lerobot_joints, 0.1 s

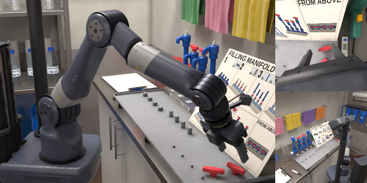R joints 30 43 63 31 68 -83, 611 -196 107, 36 34 -87, 68 -73 0, 67. Torso joints 485. Base. Camera 473 -1126 580, -12 94 -31, 99 13 -1
{"j1.pos": 29.9, "j2.pos": 43.4, "j3.pos": 63.0, "j4.pos": 30.7, "j5.pos": 67.5, "j6.pos": -83.2, "grip.pos": 61, "t1.pos": 484.8, "forward.pos": 0.0, "left.pos": 0.0, "turn_left.pos": 0.0}

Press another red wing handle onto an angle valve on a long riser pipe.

{"j1.pos": 30.9, "j2.pos": 45.5, "j3.pos": 61.2, "j4.pos": 31.3, "j5.pos": 67.7, "j6.pos": -85.0, "grip.pos": 61, "t1.pos": 484.9, "forward.pos": 0.0, "left.pos": 0.0, "turn_left.pos": 0.0}
